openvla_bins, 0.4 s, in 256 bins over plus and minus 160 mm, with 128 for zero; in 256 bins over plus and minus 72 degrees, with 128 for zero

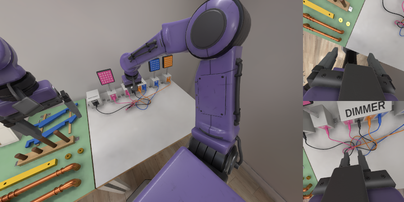R -119 -66 628, -13 51 85, 88 -33 33, 28. L -280 65 305, 0 70 71, 74 -48 47, 94. Base. Head -42 46. Camera 1381, 0 -70 -71

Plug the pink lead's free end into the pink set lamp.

176 123 118 128 128 128 76 128 128 128 128 128 128 255 128 128 128 128 128
